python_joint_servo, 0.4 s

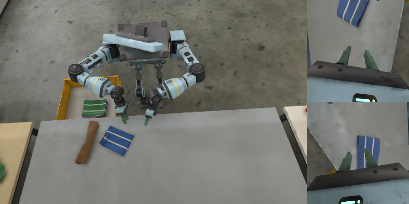R joints 144 41 -107 111 69 -62 -6, 609 -154 907, 59 13 -80, 81 -16 57, 38. L joints 139 19 -103 93 78 -53 -24, 629 -11 903, 49 -33 -80, -81 15 -56, 41. Torso joints 297. Base. Camera 1032 73 2000, -45 -3 -89, 4 100 -5
right.servo_j([2.510, 0.716, -1.873, 1.935, 1.203, -1.081, -0.097])
right.gripper.move(0.038)
left.servo_j([2.430, 0.340, -1.804, 1.615, 1.361, -0.933, -0.421])
left.gripper.move(0.041)
torso.move(0.297)
base.move(0.000, 0.000, 0.000)

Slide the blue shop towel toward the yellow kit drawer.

right.servo_j([2.497, 0.815, -1.908, 1.859, 1.183, -1.061, -0.126])
left.servo_j([2.325, 0.083, -1.738, 1.176, 1.505, -0.888, -0.795])
torso.move(0.295)
